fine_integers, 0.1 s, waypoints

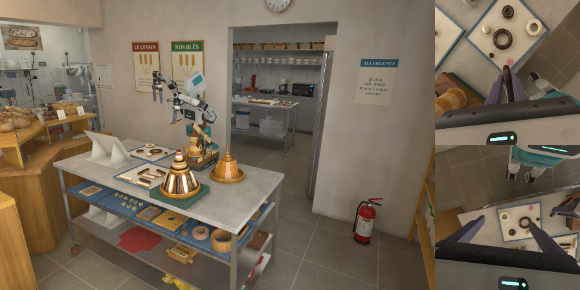R 417 -145 466, 0 0 -100, 0 100 0, 128. L 383 100 297, 16 -7 -98, -35 -94 1, 24. Base. Camera 1581 2276 891, -59 -74 -32, -78 62 1
41652,-14474,46625,2,-31405,10,12800,38280,10033,29718,30442,-5438,2692,2407,0,0,0

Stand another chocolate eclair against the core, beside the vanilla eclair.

41592,-14572,46657,-4,-31416,0,12800,38260,10031,29734,30514,-5433,2728,2068,-171,-1,1690
